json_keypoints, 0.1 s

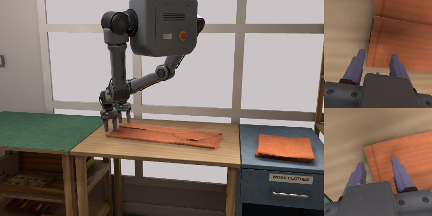R 512 -86 838, -8 -5 -100, -84 -53 9, 51. L 407 80 838, -8 -5 -100, -85 -52 10, 49. Base. Camera -1372 1098 1478, 76 -61 -24, -62 -78 0
{"right": {"points": [521.0, -80.0, 957.9, 541.5, -67.5, 835.0, 481.6, -105.1, 841.7]}, "left": {"points": [417.2, 85.9, 957.5, 378.0, 61.7, 841.4, 436.6, 98.0, 834.7]}, "base": [0.0, 0.0, 0.000]}

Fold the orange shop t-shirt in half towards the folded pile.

{"right": {"points": [521.9, -80.7, 951.8, 541.6, -67.6, 828.9, 481.7, -105.1, 835.9]}, "left": {"points": [417.2, 85.9, 951.5, 378.0, 61.7, 835.4, 436.6, 98.0, 828.7]}, "base": [0.1, 0.0, 0.000]}
